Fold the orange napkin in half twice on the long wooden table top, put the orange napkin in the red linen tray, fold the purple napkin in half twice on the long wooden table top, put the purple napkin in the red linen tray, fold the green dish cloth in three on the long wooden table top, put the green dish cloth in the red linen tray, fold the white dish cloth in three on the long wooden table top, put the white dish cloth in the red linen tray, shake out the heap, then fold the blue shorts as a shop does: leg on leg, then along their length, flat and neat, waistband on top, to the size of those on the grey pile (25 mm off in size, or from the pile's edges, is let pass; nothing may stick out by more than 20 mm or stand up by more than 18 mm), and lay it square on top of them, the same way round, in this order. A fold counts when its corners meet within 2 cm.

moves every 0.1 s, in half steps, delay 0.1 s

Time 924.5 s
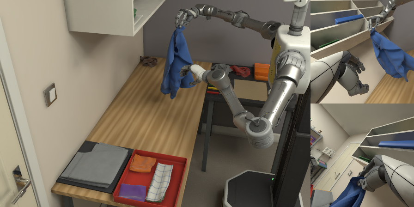C532 R535652701447564445455424454000t517542634i526556636m502553635r489544628e647666780 L544697621458577549550564442043t514479634i525420635m506420635r489419632e606697501

Rt506543475
Rt506543475
Rt506543475
Rt506543475
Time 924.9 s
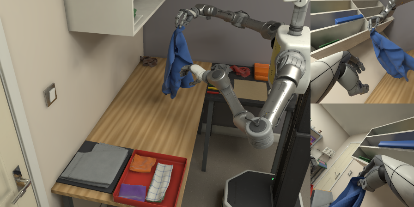C532 R535652701447564445455424454000t517542634i526556636m502553635r489544628e647666780 L544697621458577549550564442043t514479634i525420635m506420635r489419632e606697501

Rt506543475
Rt506543475
Rt506543475
Rt506543475
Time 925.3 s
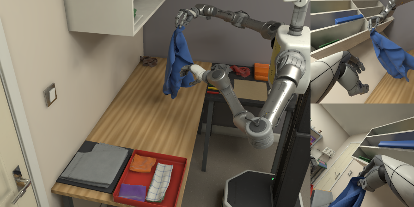C532 R535652701447564445455424454000t517542634i526556636m502553635r489544628e647666780 L544697621458577549550564442043t514479634i525420635m506420635r489419632e606697501

Rt506543475
Rt506543475
Rt506543475
Rt506543475
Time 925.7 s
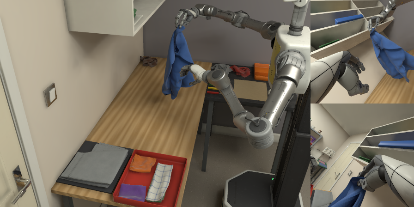C532 R535652701447564445455424454000t517542634i526556636m502553635r489544628e647666780 L544697621458577549550564442043t514479634i525420635m506420635r489419632e606697501

Rt506543475
Rt506543475
Rt506543475
Rt506543475
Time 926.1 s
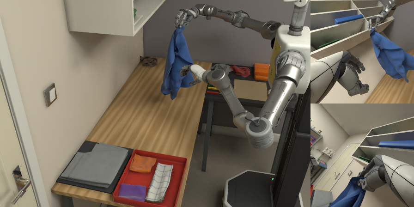C532 R535652701447564445455424454000t517542634i526556636m502553635r489544628e647666780 L544697621458577549550564442043t514479634i525420635m506420635r489419632e606697501

Rt506543475
Rt506543475
Rt506543475
Rt506543475
